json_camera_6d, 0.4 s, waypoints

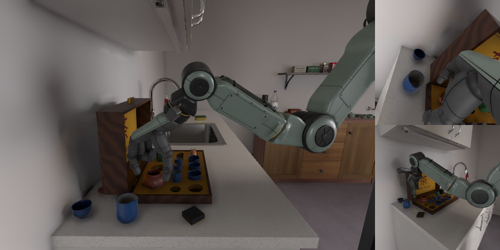R -96 122 506, 1 97 23, -92 -8 39, 45, tips 20 12 149, 19 100 150, 8 53 89, -13 49 80. Base. Camera 354, 0 -97 -23
{"arm": {"position": [-0.096, 0.122, 0.506], "rotation": [-0.396, 0.214, -0.893, -0.918, -0.080, 0.388], "gripper": 0.045, "thumb": [0.020, 0.012, 0.149], "index": [0.019, 0.100, 0.150], "middle": [0.008, 0.053, 0.089], "ring": [-0.013, 0.049, 0.080]}, "base": [0.000, 0.000, 0.000]}

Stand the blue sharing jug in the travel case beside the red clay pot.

{"arm": {"position": [-0.125, 0.124, 0.482], "rotation": [-0.555, 0.194, -0.809, -0.832, -0.124, 0.541], "gripper": 0.045, "thumb": [0.020, 0.012, 0.149], "index": [0.020, 0.100, 0.150], "middle": [0.008, 0.053, 0.089], "ring": [-0.013, 0.049, 0.080]}, "base": [0.000, 0.000, 0.000]}
